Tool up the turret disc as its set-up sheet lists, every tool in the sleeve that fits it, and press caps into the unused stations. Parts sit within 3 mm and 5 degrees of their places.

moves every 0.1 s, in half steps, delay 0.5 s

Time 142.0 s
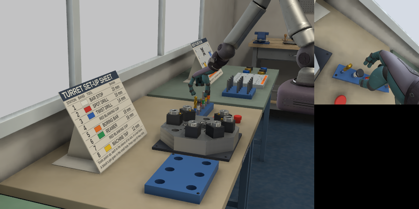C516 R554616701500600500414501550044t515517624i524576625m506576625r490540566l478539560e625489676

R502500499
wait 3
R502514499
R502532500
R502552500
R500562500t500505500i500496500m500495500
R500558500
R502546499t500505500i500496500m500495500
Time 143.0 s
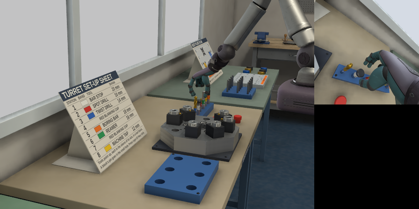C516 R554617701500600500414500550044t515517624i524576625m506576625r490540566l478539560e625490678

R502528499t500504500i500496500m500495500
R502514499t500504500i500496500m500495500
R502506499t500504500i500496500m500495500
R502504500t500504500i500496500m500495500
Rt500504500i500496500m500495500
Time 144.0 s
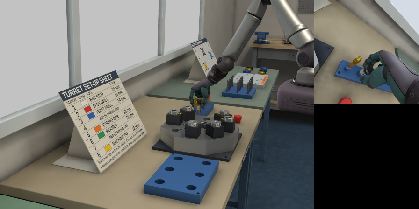C516 R554630701500600500414500550023t515527624i524567625m506564625r490540566l478539560e622501690

Rt500504499i499499500m500497499
Rt501511496i499496498m500494497r500501498l501500498
Rt501513496i499496498m500493497r500500497
Ri499495498r500500497l501501497
R502490499r500500497
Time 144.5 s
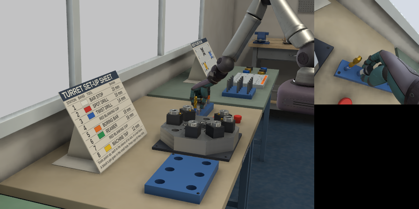C516 R554630701500600500414500550014t515531625i524561626m506559626r490540566l478539560e622501691

R502472499r500500497l501500498
R502444500r500500497l500500498
R500416500t501513496i499494498m500493497l500500498
R501394496500498500500t501514496i499493498m500492497r500501497l500500498
R502382492500496500500t501516495l500501498
R508380477500488500500m499491496r500501498l500501498
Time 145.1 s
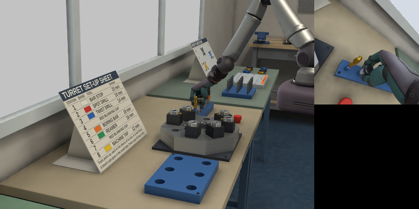C516 R554630701500600500414500550013t515532624i524561625m506559625r490540562l479540556e622501691

R513384456500476500500r500501498l500501498
R522400429500460500500i499492497
R529422402500444500500e584462453
R536446383500434500500r499501499l500501499e586476478
R537464369498426500500e575484488
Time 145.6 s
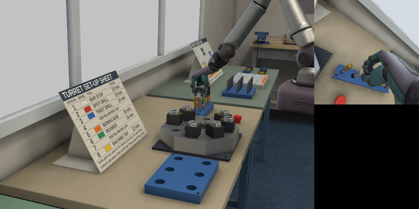C516 R554613701500600500413500549012t515533624i524561625m507559626r490541558l479540553e625489676

R538474363498422500500
R539476361498420500500
R539478361500420500500
R539478359500420500500
R539478359498420500500
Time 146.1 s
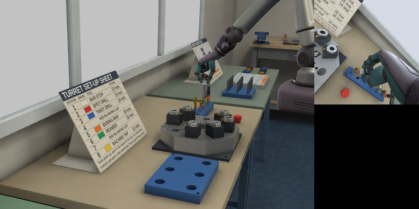C516 R558596684500600500402500519012t515533624i524561625m506558625r490542556l478542551e639478661

R539478359498420500500
R539480359498420500500
R541482362498422501500
R538500372498428500500
R531526392498438500500
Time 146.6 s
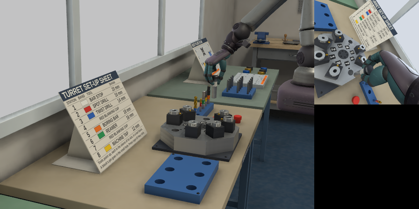C516 R566592656500600501406501466012t515533624i524561625m506558625r490542556l478542551e649476657

R522550421498454500500
R513558456
R507548479498488501500
hold
hold
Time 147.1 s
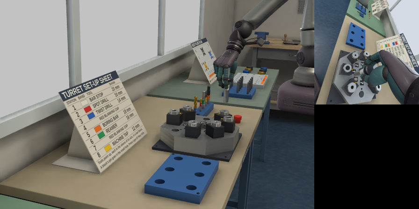C516 R573589629500600501436501423012t515533624i524561625m506558625r490542556l478542551e651475652

hold
hold
hold
R502500500
R500500502
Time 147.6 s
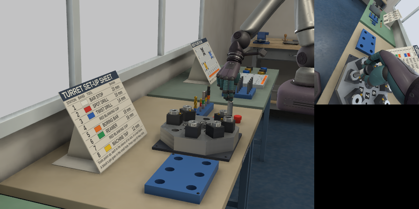C516 R575599621500600500450500414012t515533624i524561625m506558625r490542556l478542551e640480666

R500502502
R497502503
R500506502
R502508500
R502514500
R504518501
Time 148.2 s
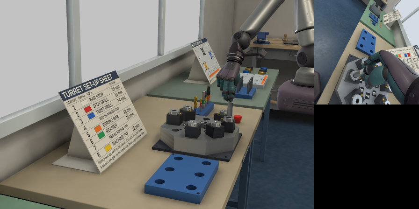C516 R575599621500600500450500414012t515533624i524561625m506558625r490542556l478542551e640480667

R504524501
R504528499
R504530499
R502532499
R502532500
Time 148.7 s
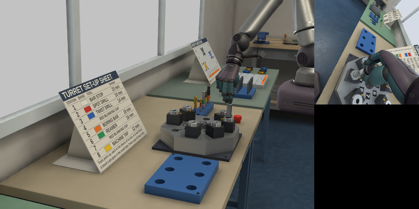C516 R575601621500600500450500414012t515533624i524561625m506558625r490542556l478542551e638481669

R502532500
R504528501
R504522499
hold
hold
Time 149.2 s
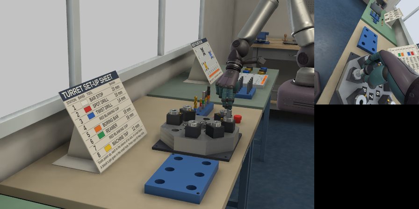C516 R575607621500600500450500414012t515533624i524561625m506558625r490542556l478542551e632485675

hold
R502498500
hold
hold
Rt501508498i499496499m500496499
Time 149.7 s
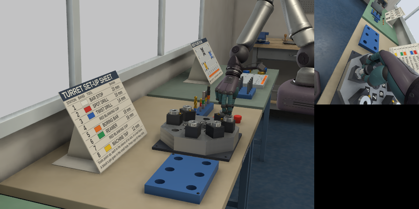C516 R575613621500600500450500414012t515533624i524561625m506558625r490542556l478542551e627490680

Rt499500500i500499500m500499500
R502496500t500498500i500502500m500502500
Rt500496500i500504500m500504500
Rt500490500i500511500m500513500r500499502l500499501
Rt500487500i500514500m500516500r500498506l501497503
Rt500491500i499509500m500512500r500499505l500499504
R504496501m500505500l501499503
R504480501r500500502l501499505
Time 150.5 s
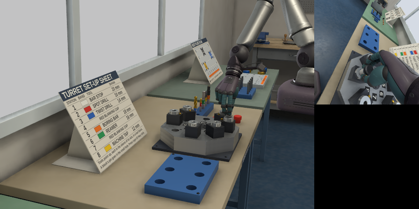C516 R575612621500600500450500414016t515531624i525562625m506560626r490542556l478542551e627490680

R504458501t500507500i500495500m500494500r500499505l501499505
R502428500t500506500
R501406504t500505500i500495500m500494499e585434410
R499394522500502500500t500504500i500495500m500495499
R495396546500506500500t500502500i500499500m500498500
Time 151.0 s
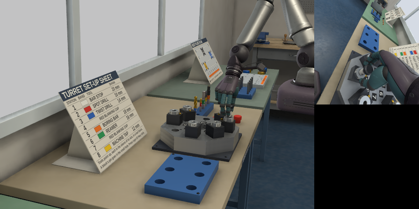C516 R575612621500600500450500414042t515519624i524575625m506576626r490541561l478540555e627490679

R488424581500510498500t500508498i500497499m500496499r500501499l500500499
R482460613499512498500t500502500i500499500m500499500r500501500l501500500
R478496635499514498500t501507498i499495499m500497499r500500499l500500499
R478518645498514500500t500499500i500501500m501500500r500500501l500500501
R478528645500516500500t500497501i500500501m500501501
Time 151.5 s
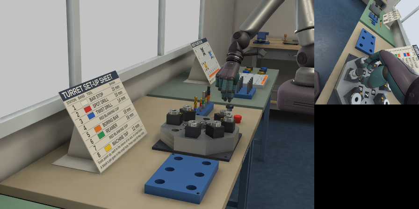C516 R574597623499600500449500414027t515526624i524568625m506568625r490540566l479539559e640480667

R478532645500516500500
R477534643502516500500
R477534643502516500500
R478536643502516500500
R478534643502516500500
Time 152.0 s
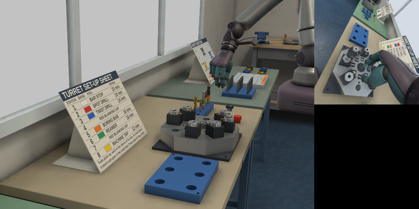C516 R570591646500600499442500419019t515531623i523566625m506565624r490540565l478539559e647478665

R478534643502516500500
R478534643502514500500
R478534643500514500500
R478536639500514500500
R479550623500514500500
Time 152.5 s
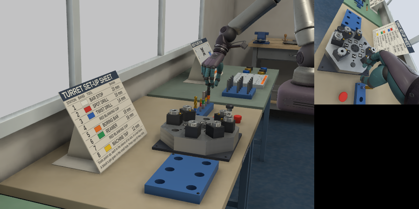C516 R565598675500600499433500426024t515527625i523566626m506566626r490540566l478539560e644486681

R483562599502512500500
R491566562
R496560532
R500540510
hold
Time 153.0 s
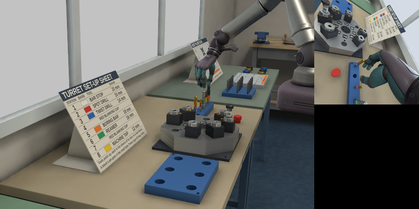C516 R561605704500600499426499433024t515527625i523566626m506566626r490540566l478539560e641497695

hold
hold
hold
hold
hold
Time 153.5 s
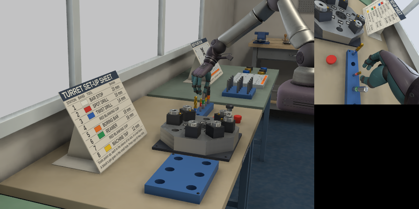C516 R559617714500600500423500436024t515527625i523566626m506566626r490540566l478539560e637508703

R501498496
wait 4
R500510498
R501522496
R501536496
R500542498
R500538498
R502528499t500506500i500493500m500495500
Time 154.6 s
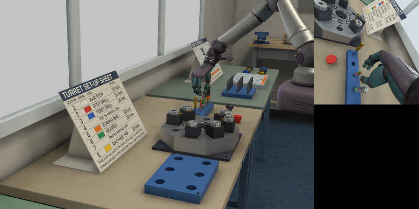C516 R559617714500600500423500436024t515527625i523566626m506566626r490540566l478539560e637508704

R502516499
R502508499i500493500m500494500
R500504498t500505500i500493500m500494500
R500502498t500505500i500493500m500494500
R500502498t500505500i500493499m500494500
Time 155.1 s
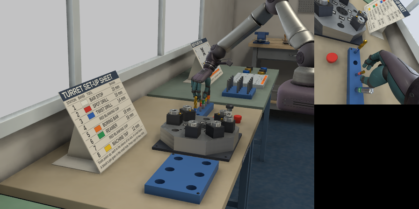C516 R558624714500600500423500436024t515527625i523566626m506566626r490540566l478539560e636512706

R502502499t500505500i500495499m500494500
Rt500502499m500499499
Rt500506498i499497499m500498498r500500498l501500498
Rt500507497r500500497l501500497
Ri499497499m500496498
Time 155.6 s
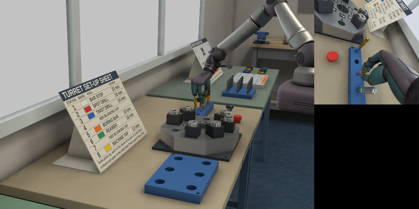C516 R558626714500600500423500436006t515535625i524555626m506557626r490540566l478539560e635514707

Rr500500497l501500497
Rr500500497
R500490498l500501498
R500472498e496480484
R501446496r500501498l500501499e501462473
R502418492e507446463
R502404474500498500500e516438454
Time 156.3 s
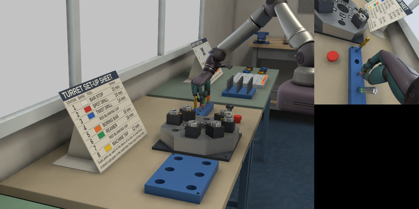C516 R559626714500600500423500436000t515538624i524551626m506556625r490540563l479539557e636514707

R502404445500496500500
R502418412500492500500
R504440386500490498500
R504456369500488500500
R504468361500486500500
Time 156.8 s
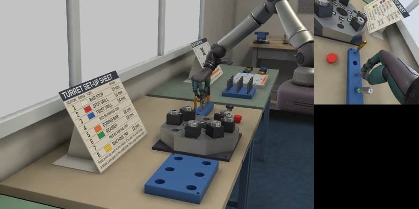C516 R559620713500600500423500436000t515538624i524551626m506555625r490541560l479540554e636509704

R505470357498486500500
R505472357498486500500
R505470357498486500500
R506470359500486500500
R506470359500488500500
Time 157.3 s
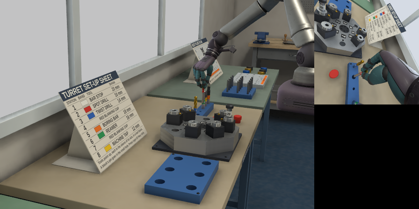C516 R559605697500600500427500432000t515538624i524551626m506555625r490541559l479540554e639496693

R506472359500488500500
R505472359500488500500
R505472359500486500500
R506470359500486500500
R506470359498486501500
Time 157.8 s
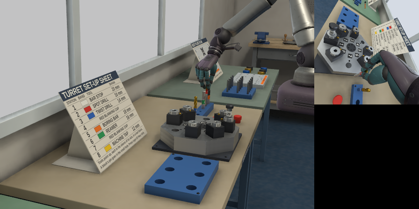C516 R559599669500600500433500425000t515538624i524551626m506555625r490541559l479540554e639488682

R506470359498486501500
R506470359498488501500
R506480368500488500500
R505498380500490500500
R505518406500492500500
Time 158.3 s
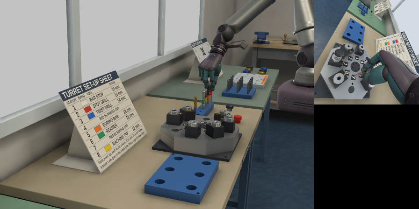C516 R560593640500600501440501420000t515538624i524551626m506555625r490541559l479540554e638482670

R504534443
R505536472
hold
hold
R502502500
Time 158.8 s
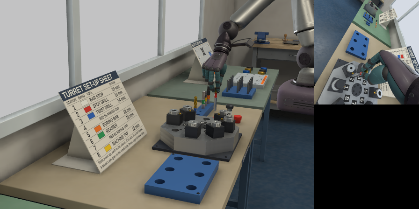C516 R560589613500600501448501415000t515538624i524551626m506555625r490541559l479540554e634480661

hold
hold
hold
hold
hold
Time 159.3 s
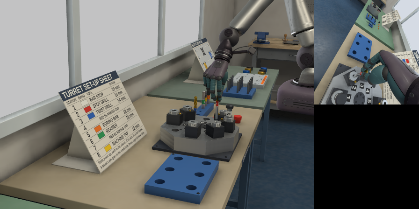C516 R561595605500600500449500414000t515538624i524551626m506555625r490541559l479540554e627482662

R503498503
hold
hold
hold
Rt501506499m500495498r500501499l500500499
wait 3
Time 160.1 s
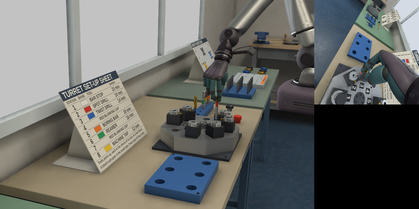C516 R561595606500600500449500414000t515538624i524551626m506555625r490541559l479540554e627482662

R504500499498498501500
R505502497
R505504497
R502506499498500501500
R504510499
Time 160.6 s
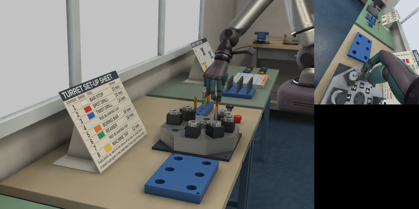C516 R561595606500600500449500414000t516538625i524551626m506555625r490542559l478540553e627482662

R504514501
R504520501
R504526501t500506498i500499500
R506530501
R505536503
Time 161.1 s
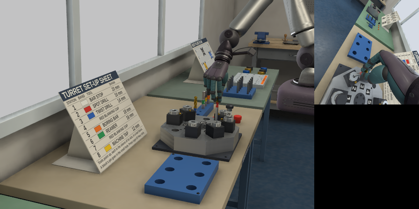C516 R561596605500600499450499413000t516538625i524551626m506555625r490542559l478540553e626483664

R505538503
R505538503i499497499
R504538501
R504534499i498495498m500499500
R504528499
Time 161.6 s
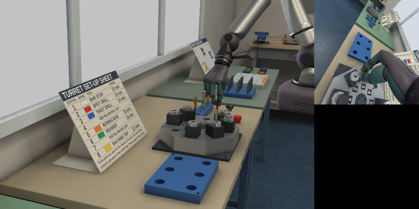C516 R561599605499600498450498414000t516538624i524551626m506555625r490542559l478540553e623485666

hold
R504512501
hold
hold
hold
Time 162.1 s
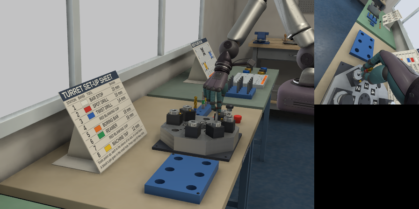C516 R561606605499600498450498414000t516538624i524552626m506551623r490542559l478540553e617489670

R502498500
R502492500
R502486500
R502482500
R502482500
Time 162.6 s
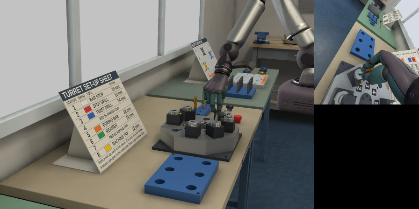C516 R561608606499600498450498414000t515537625i524551626m506551623r490542559l478540553e616491671

hold
hold
hold
hold
hold
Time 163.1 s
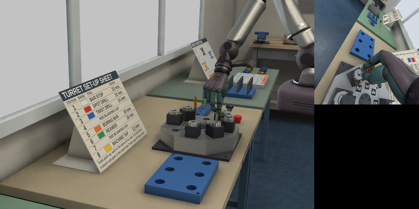C516 R561606605499600498450498413000t515538624i524552626m506552624r490542559l478540553e617490670

R504500501
R502500500502500499500
R501502502
hold
R501502502502500499500
R502502500
R502506500
R502510500
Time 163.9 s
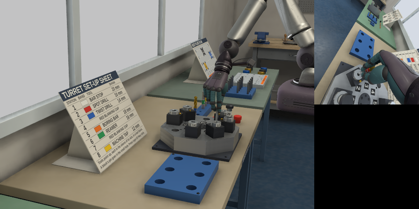C516 R561605606500600499450499413000t515538624i524552626m506552624r490542559l478540553e618489669

R503512503
R504512501
R504512501
R502512499
R502512500
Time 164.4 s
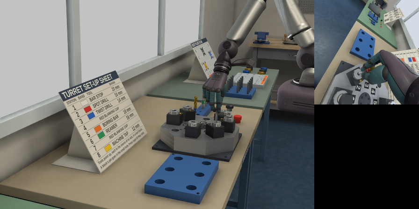C516 R561606606501600500450501414000t515538624i524552626m506552624r490542559l478540553e617488668

R502510500
R502510500
R502512500
R502512500
R502512500
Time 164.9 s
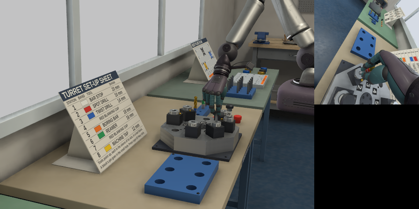C516 R561609606501600500450501413000t515538624i524552626m506552624r490542559l478540553e615490669

R502512500
R504512501
R504512501
R504508501
hold
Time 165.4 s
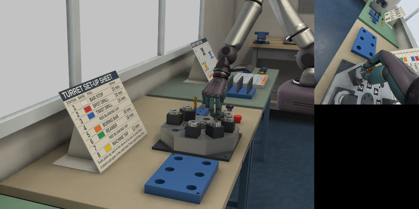C516 R560612606501600500450501413000t515538624i524552626m506552624r490542559l478540553e613492670

R502502500
hold
hold
hold
hold
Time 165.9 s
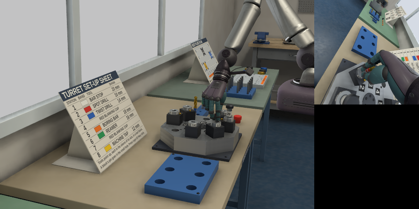C516 R561614606501600500450501414000t515538624i524552626m506552624r490542559l478540553e611494671

Rt500502499i499499499m500503500r500500502l501500501
Rt500496500i501509501m500509501l501499504
Rt500491500i500512500m500512501r500497504l500499503
Rt500491500i500508499m500511501r500497504
Ri499506499l500500502
Rm500502500r500500502
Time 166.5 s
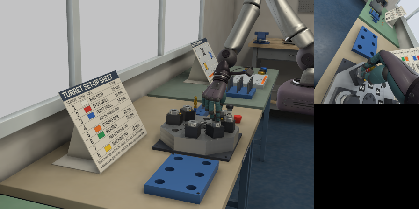C516 R561615606501600500450501413000t515538624i524552626m506552624r490542559l478540553e610494671

hold
Rr500501501l500500502
Rr500501501
Rr500501501
hold
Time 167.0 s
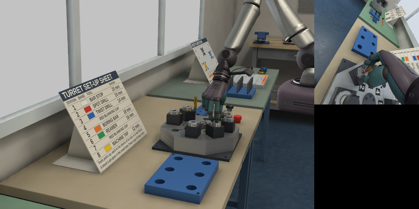C516 R561615606501600500450501413020t515529624i524563625m506565625r490539564l478539557e610494671

hold
R502496500
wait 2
R504494501
R504478501
R504458501e534468478
R502430500e557450463
R502408500t500497500i500503500m500503500e578438454
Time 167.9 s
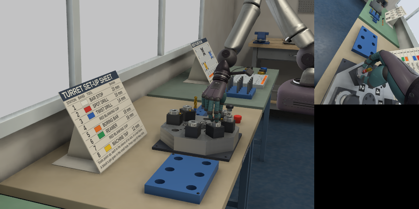C516 R560614606501600500450501413022t515528624i524565625m506566625r490540566l478539560e610494671

R501390504e593436449
R500384515e600442449
R498394541498502500500e597452458
R495410571498504500500e583466471
R491446603500506500500e558484498
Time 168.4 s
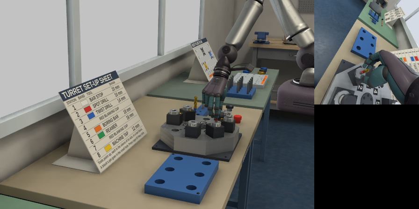C516 R561609606501600500450501413022t515528624i524565625m506566625r490540566l478539560e615490668

R487478625500508500500e532498522
R484506638500508498500
R485522643500508498500
R482528644500508500500
R485530643500508500500
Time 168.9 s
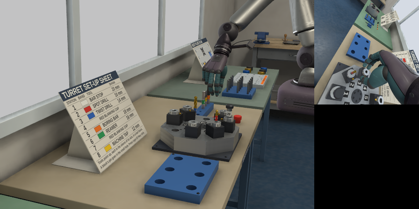C516 R560588610500600500449500414028t515526624i524568626m506569625r490540566l478539560e634479659

R484530645500510500500
R485530643502510500500
R485530643502510500500
R485528643502508500500
R485530643502508500500
